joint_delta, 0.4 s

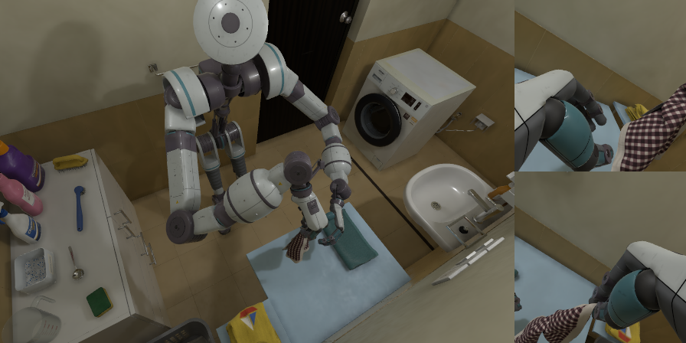R joints 78 26 -45 115 38 -116 58, 678 -64 1214, -2 -2 -100, 99 -10 -2, 0, tips 20 50 153, 32 62 155, 6 61 154. L joints 38 45 -42 100 101 -22 20, 677 78 949, -3 -94 -35, -100 5 -6, 32, tips 21 -32 153, 30 -84 154, 6 -84 154. Torso joints 534. Base. Camera 851 -450 2055, -45 36 -82, 55 83 6

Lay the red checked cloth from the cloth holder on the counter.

R499500500499500501499500t505529488i497480491m501491496 L494517519498542475466501t500500500i500500500m500500500 B500500500
